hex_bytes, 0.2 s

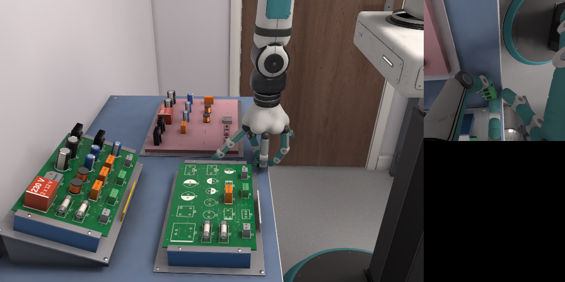R 118 514 786, 0 100 0, 49 0 -87, 23, tips 0 -19 147, 112 -37 129, 11 15 147, -12 16 147, -112 -36 129. Base. Camera 516, -1 51 86, 100 1 0

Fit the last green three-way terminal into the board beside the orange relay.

800800800800800800EAA8008407D67CF8138307DD7CC7DA8247D07D7836814831800800800
